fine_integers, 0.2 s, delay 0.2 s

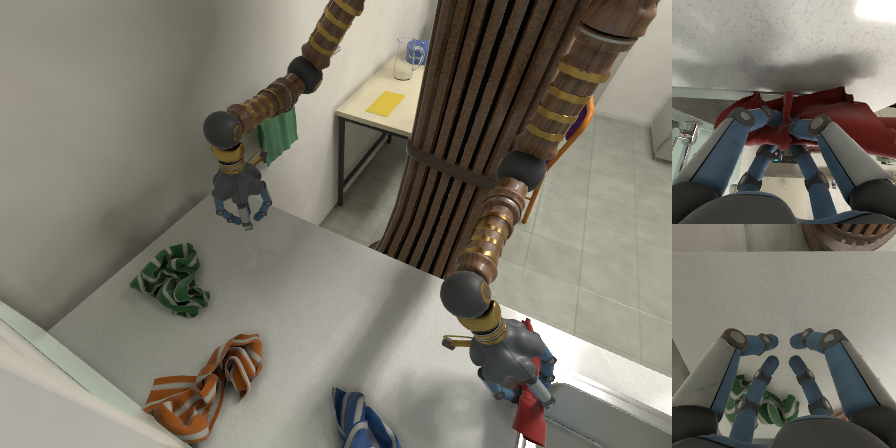R 573 -343 999, 0 0 -100, 60 80 0, 30, tips 0 -25 179, 25 0 178, 0 25 179, -25 0 178. L 534 437 977, -10 68 -72, -58 -63 -52, 10, tips 0 9 177, 19 4 178, -3 -21 178, -17 -3 177. Camera 936 250 1701, -53 -40 -75, -61 79 0
57346,-34291,99855,9931,29801,-2,3011,0,-2502,17875,2531,3,17834,-3,2470,17879,-2468,16,17844,53365,43724,97739,-23173,6953,4088,1049,0,907,17733,1926,431,17797,-319,-2102,17793,-1695,-318,17729

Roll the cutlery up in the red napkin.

57343,-34290,99855,9932,29803,4,3047,0,-2487,17869,2521,5,17837,12,2503,17906,-2517,-9,17925,53605,42371,96533,-23108,7012,4072,15,0,479,17515,945,2,17313,8,-1292,17413,-949,14,17361
